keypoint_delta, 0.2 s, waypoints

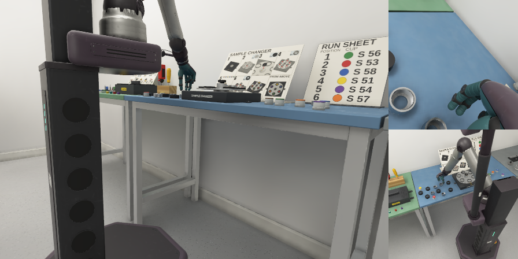R -53 -11 1219, 0 100 -1, 43 1 90, 57, tips 15 11 124, 23 83 125, 6 83 126, -10 40 66, -22 39 59. Base. Camera 861, 1 17 98, 100 -3 0

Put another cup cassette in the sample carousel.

R494506504501501501501500501t500500500i500500500m500501500r500500500l500500500 B500500500
